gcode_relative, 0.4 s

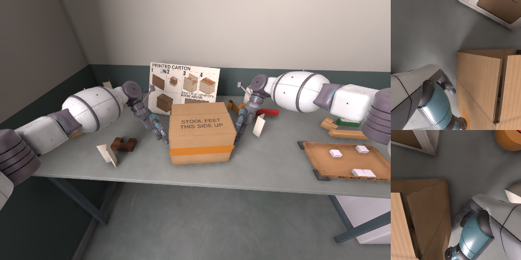R 726 -264 897, -74 61 -27, 25 -13 -96, 64, tips 21 16 154, 30 100 155, 6 100 154. L 743 70 891, -80 -53 -28, -33 0 94, 41, tips 22 -16 153, 22 -100 154, 8 -55 93. Base. Head -7 43. Camera 213 -10 1415, 73 -9 -68, -12 -99 0

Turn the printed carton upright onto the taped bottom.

T1 G91 G1 X-1.6 Y22.5 Z5.5 A0.3 B-1.1 C0.5 S63.8
T2 G91 G1 X-5.9 Y-22.2 Z4.0 A-1.0 B-0.9 C0.5 S41.4
